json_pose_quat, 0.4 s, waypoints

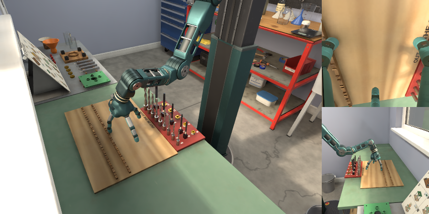R 527 128 37, -15 7 -99, -89 43 16, 148, tips 0 -82 153, 73 42 152, -73 42 153. Base. Camera 715 791 657, -37 -71 -60, -89 45 1
{"arm": {"position": [0.527, 0.128, 0.037], "rotation": [0.044, 0.528, -0.846, -0.068], "gripper": 0.148, "thumb": [0.000, -0.082, 0.153], "index": [0.073, 0.042, 0.152], "middle": [-0.073, 0.042, 0.153]}, "base": [0.000, 0.000, 0.000]}

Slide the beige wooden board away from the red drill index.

{"arm": {"position": [0.547, 0.130, 0.038], "rotation": [0.042, 0.529, -0.845, -0.068], "thumb": [0.000, -0.085, 0.152], "middle": [-0.072, 0.042, 0.153]}}
